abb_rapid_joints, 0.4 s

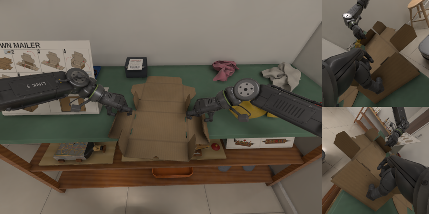R joints 68 59 -74 104 109 -54 -52, 490 -155 48, 10 14 -99, 9 99 15, 30, tips 13 10 91, 13 69 91, 5 37 62, -8 34 55, -18 33 50. L joints 98 47 -114 89 -37 51 98, 522 141 49, 6 -16 -99, 12 98 -15, 31, tips 12 -9 91, 13 -69 91, 5 -36 62, -9 -33 56, -18 -33 50. Torso joints 595. Base. Head -2 45. Camera 135 -3 488, 70 -2 -71, -3 -100 0
T_ROB_R: MoveAbsJ [68.2,58.5,-73.7,104.1,109.0,-54.5,-52.1], vmax, fine, tool0;
T_ROB_R: g_MoveTo 30.1;
T_ROB_R: Set_thumb [12.8,10.1,90.6];
T_ROB_R: Set_index [13.1,69.0,91.4];
T_ROB_R: Set_middle [5.1,36.6,62.3];
T_ROB_R: Set_ring [-8.3,33.7,55.3];
T_ROB_R: Set_little [-18.2,32.7,50.2];
T_ROB_L: MoveAbsJ [98.1,47.1,-113.8,88.7,-37.1,50.7,97.7], vmax, fine, tool0;
T_ROB_L: g_MoveTo 30.8;
T_ROB_L: Set_thumb [12.3,-9.3,90.8];
T_ROB_L: Set_index [12.8,-68.9,91.2];
T_ROB_L: Set_middle [5.1,-36.4,62.4];
T_ROB_L: Set_ring [-8.6,-33.4,55.8];
T_ROB_L: Set_little [-17.6,-33.0,49.9];
Set_torso [595.5];
Set_base [0.0,0.0,0.0];
Set_head [-1.7,45.3];

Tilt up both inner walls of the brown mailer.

T_ROB_R: MoveAbsJ [72.1,56.4,-79.2,104.9,96.4,-59.9,-42.3], vmax, fine, tool0;
T_ROB_R: g_MoveTo 30.0;
T_ROB_R: Set_thumb [13.1,10.3,90.2];
T_ROB_R: Set_middle [5.2,36.7,62.9];
T_ROB_R: Set_ring [-8.4,33.2,55.3];
T_ROB_R: Set_little [-18.5,32.7,50.0];
T_ROB_L: MoveAbsJ [104.9,42.6,-124.5,90.7,-46.5,46.8,106.4], vmax, fine, tool0;
T_ROB_L: g_MoveTo 32.1;
T_ROB_L: Set_thumb [12.8,-8.0,90.5];
T_ROB_L: Set_index [12.6,-68.9,91.2];
T_ROB_L: Set_middle [5.1,-37.1,61.7];
T_ROB_L: Set_ring [-8.6,-33.4,55.7];
T_ROB_L: Set_little [-17.4,-33.0,50.1];
Set_base [0.0,-0.1,0.0];
Set_head [-1.6,45.3];
